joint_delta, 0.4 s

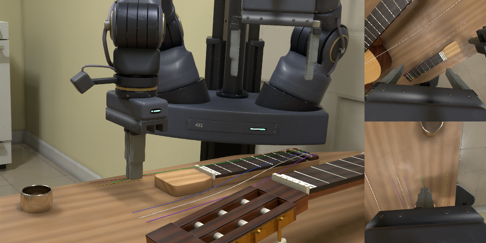R joints -15 57 -18 68 -6 58 57, 599 -161 802, 0 0 -100, -76 -64 0, 0. L joints -41 42 -27 75 -1 73 20, 513 47 962, 0 0 -100, 0 -100 0, 110. Torso joints 440. Camera 1362 -35 1060, -97 -7 -22, -8 100 5

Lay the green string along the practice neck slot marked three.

R503519503484498499493503
